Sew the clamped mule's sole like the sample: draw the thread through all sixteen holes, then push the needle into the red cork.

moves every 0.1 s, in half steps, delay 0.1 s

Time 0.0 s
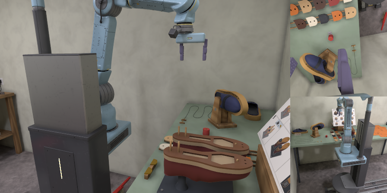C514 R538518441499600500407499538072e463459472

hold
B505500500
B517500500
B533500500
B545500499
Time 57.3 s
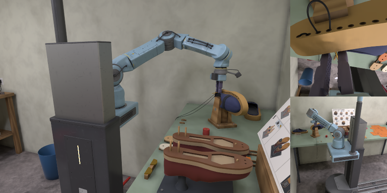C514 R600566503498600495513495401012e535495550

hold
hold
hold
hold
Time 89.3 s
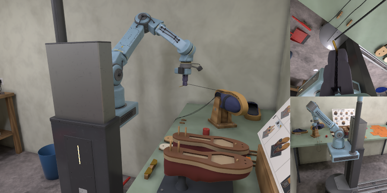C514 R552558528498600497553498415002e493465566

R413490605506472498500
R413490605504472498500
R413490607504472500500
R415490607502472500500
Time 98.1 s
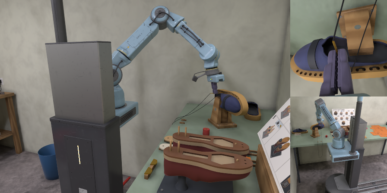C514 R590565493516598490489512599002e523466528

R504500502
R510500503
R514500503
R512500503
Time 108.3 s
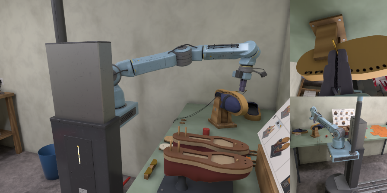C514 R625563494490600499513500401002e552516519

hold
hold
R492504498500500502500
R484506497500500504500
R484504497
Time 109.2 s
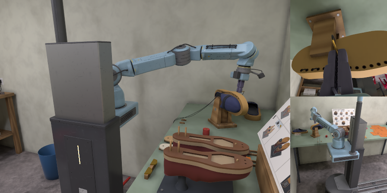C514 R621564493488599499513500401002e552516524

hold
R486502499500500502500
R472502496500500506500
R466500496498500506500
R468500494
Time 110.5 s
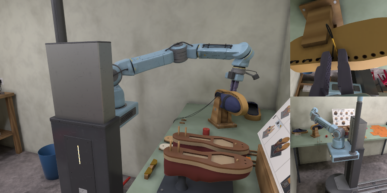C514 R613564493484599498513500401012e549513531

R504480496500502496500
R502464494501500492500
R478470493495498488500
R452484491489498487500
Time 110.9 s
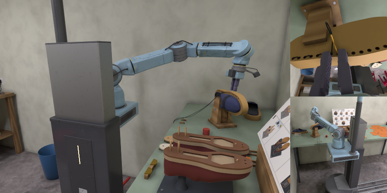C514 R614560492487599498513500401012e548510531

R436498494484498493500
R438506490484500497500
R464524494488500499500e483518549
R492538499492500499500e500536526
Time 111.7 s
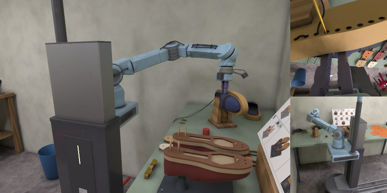C514 R601564490494599485513486402012e542510550

hold
hold
hold
R502500502
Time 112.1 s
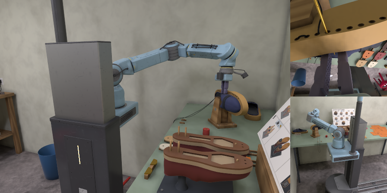C514 R601564490494599485513486402012e542510550

R502500506500500500488
hold
hold
hold
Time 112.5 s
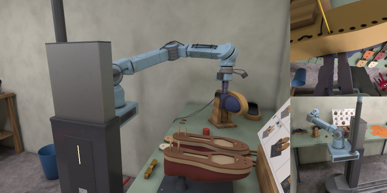C514 R602564491494599485513486402002e542510550

hold
hold
hold
R486500499
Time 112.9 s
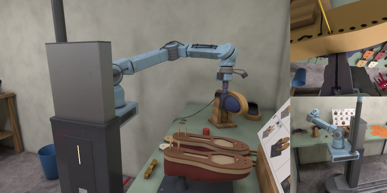C514 R602564491494599485513486402001e542510550

R470500496
R454500495
R448504493
R458506495
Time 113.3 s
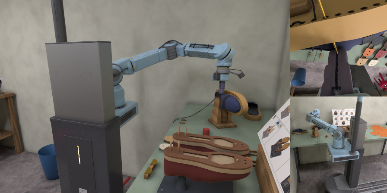C514 R594564490494599485513486402001e538508555

R476508497
hold
R498502500500500500510
R500500500500500500506
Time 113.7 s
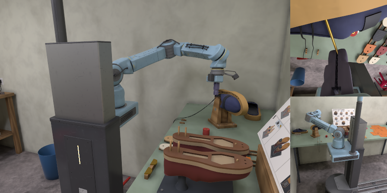C514 R590566489494599485513486402001e537507556

hold
hold
R502500500
R512496499500500498500
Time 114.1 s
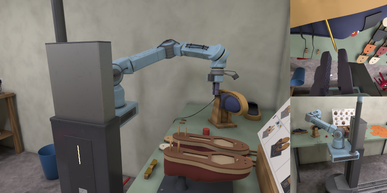C514 R590566489494599485513486402012e537507556

R526492498500500496500
R542494501500500494500
R552500507500500494500
R544502509500500494500
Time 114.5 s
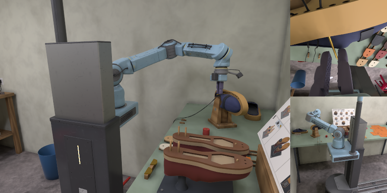C514 R596564489497599485513486402012e539508554

R528500508
R512498505
R504500502
hold
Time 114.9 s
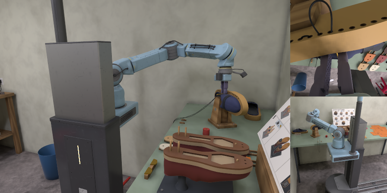C514 R602565491499599485512485402012e541510552

hold
hold
hold
hold
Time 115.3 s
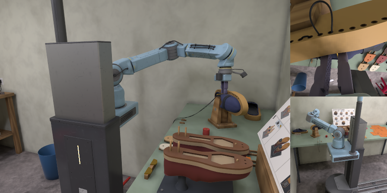C514 R602565491499599485512486402012e541510552

R500500500500500500488
hold
hold
hold
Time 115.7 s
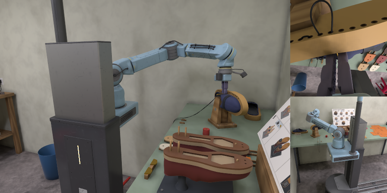C514 R602565491499599485512486402002e541510552

hold
Re494476494
Re491456485
Re491452481
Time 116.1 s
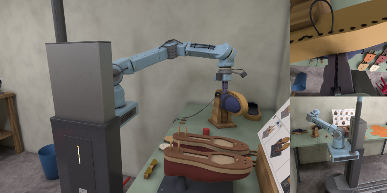C514 R602565491499599485513486402002e540508551

Re491456481
Re491458479
Re491460477
R496498498500500506500
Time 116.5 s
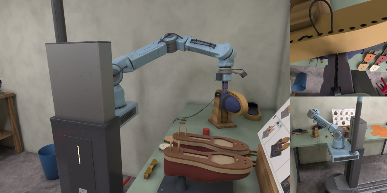C514 R602565491499599485513486402002e538496546

R490496497497500514500
R478496497497500518500
R466498496499500516500
R452494493501496508500
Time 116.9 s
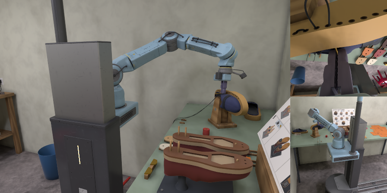C514 R598564490490598484514485402002e539496544

R440488494506490500500
R421482507510484495500
R408482524512480493500
R406484556510476495500e418416531
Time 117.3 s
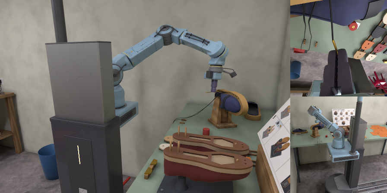C514 R581561492493599489525492404002e528482549

R413486585508474497500e407426542
R418488599508474497500e405440548
R419490605506472498500e401446546
R421490603506472498500e401452538
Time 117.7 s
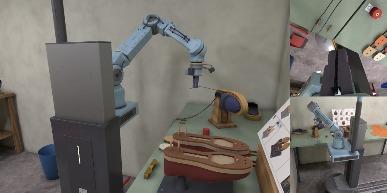C514 R563558511498600494543495410002e508468558

R419490607508472499500
R419490607508472501500
R419490607506472500500
R419490609506472500500
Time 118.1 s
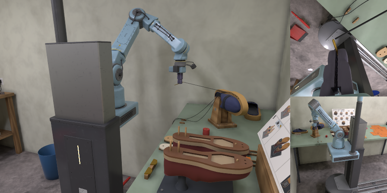C514 R548557530500600498559498419002e491461563

R419490609504470500500
R419490609502470500500
R419490607502472502500
R417490605502472502500
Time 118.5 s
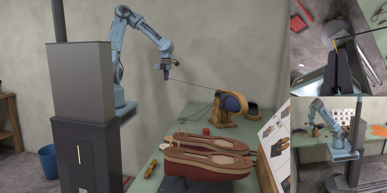C514 R529554556500600499576499435002e463455566

R415490603502472502500
R406490600500470500500
R402490592500470500500
R397490584502472500500
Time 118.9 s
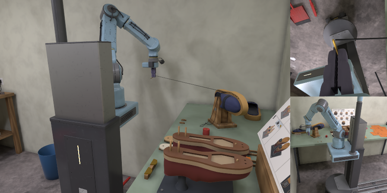C514 R512553574500600499587499450002e448454565

R391488577502472502500
R386488567500472502500
R380490559500470502500
R375490548502470500500
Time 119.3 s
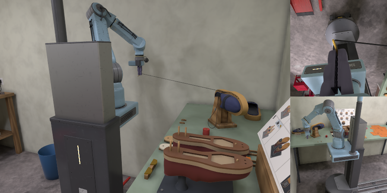C514 R489550588500600499595500469002e430454559

R371488540502472500500e436492442
R370488530502472502500
R372490520500472502500
R369490512500472500500
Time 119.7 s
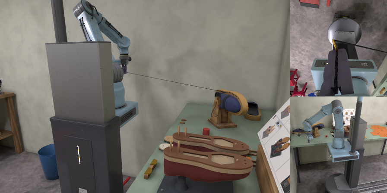C514 R458548595500600500600500493002e413452544

R367490506500472500500
R370490502500472502500
R370490502500472502500
R370490502500472500500
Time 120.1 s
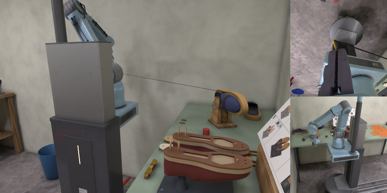C514 R433546596500600500599500511002e404453534

R370490502502470500500
R372490500500470502500
R370490500500470502500
R370490502500472500500
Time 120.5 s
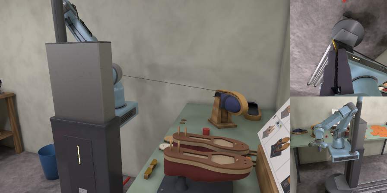C514 R405544596500600500594500533002e396455525

R374490500500472500500
R388492501500476502500
R406494500500482502500
R432494502500486502500
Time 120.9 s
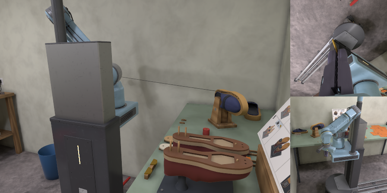C514 R377542596500600500586500551002e388461521

R450496501500490500500
R474498500
hold
R498500500502498502500
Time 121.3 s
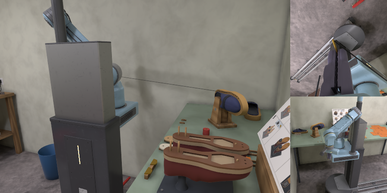C514 R370541596500600499584500555002e386463521

hold
hold
R500500502500500500500
R504500502
R520502501500498500500
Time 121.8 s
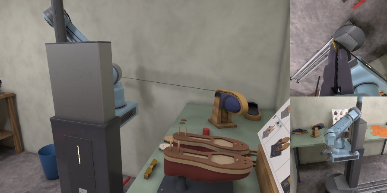C514 R370541596500600500583500555002e386463521

R542502501500494500500
R566502502500492500500
R586504501500490500500
R602506500500488500500
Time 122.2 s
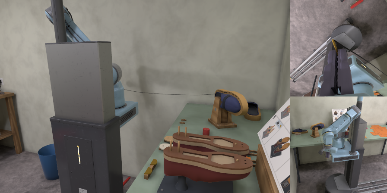C514 R379542596500600500581500558002e390460521

R616508501500486500500
R628508502500484500500
R630508500500484498500
R630508500500484498500
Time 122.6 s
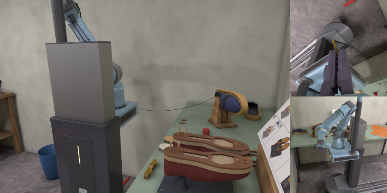C514 R403543597499600500574501567002e402452525

R630508500500484498500
R632506500500484500500
R628506500500484500500
R630508500500484498500
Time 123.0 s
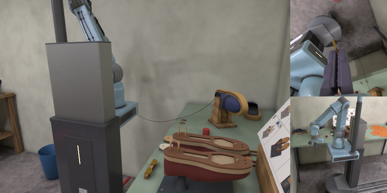C514 R432545596499600500566500576002e417446532

R632508500500486498500
R631508494500484498500
R631506488500484498500
R626506480500484500500
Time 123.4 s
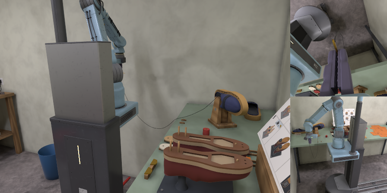C514 R464547595500600500554500584002e433444542

R626508470500484500500
R625508460500484498500
R621508450500484498500
R616508439500484498500
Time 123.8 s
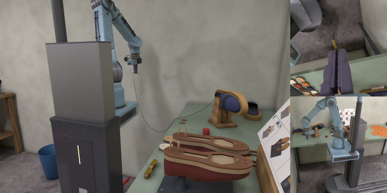C514 R491549588500600500544500590002e447444546

R613508431498484500500
R605506422498484500500
R600506414500484498500
R592506406500484498500
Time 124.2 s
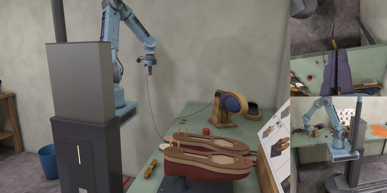C514 R512550575499600500534501594002e458444547

R584508399500484498500
R579508393498484500500e559504486
R573508388498484500500e559506482
R571506388500484498500e562506478
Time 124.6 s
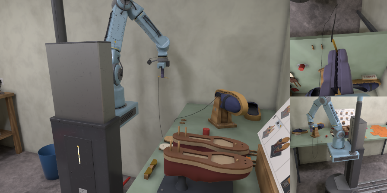C514 R530552554499600500522500597002e472444543

R567506390500484498500e564508474
R567508388498482500500
R569508388498482500500
R567508390496484496500
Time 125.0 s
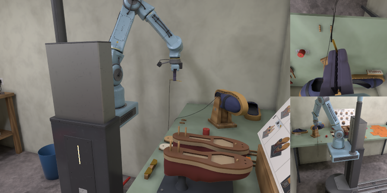C514 R545553529499600500510500600002e486446538

R567506386494484494500
R567506388494484494500
R569508390493484492500
R575512394491486489500
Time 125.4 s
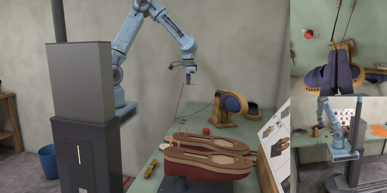C514 R562555502503600497496503600002e505452527

R580516407491488487500
R586526443489492485500
R583530483489498483500
R574526505491500487500
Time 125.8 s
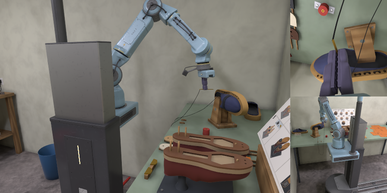C514 R579560486513599490489511599002e518460523

R560518510495500492500
R540510508
R524506507
R510500503
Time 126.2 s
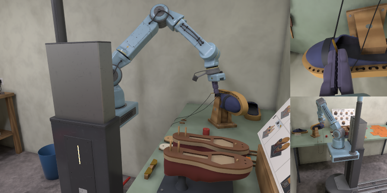C514 R590563487517598487489515598002e523465524

hold
hold
hold
hold
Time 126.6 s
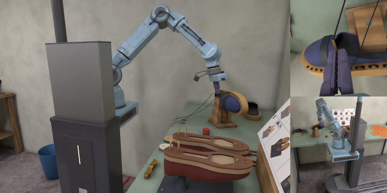C514 R591563487518598487490515598002e523465524

R506502500
R512504501500500502500
R516504501
R514500501
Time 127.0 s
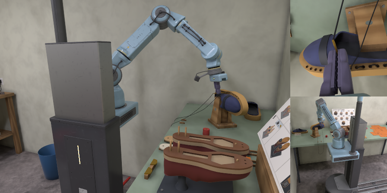C514 R592564487517598487489515598002e524466525

hold
R504500500
hold
R500500500
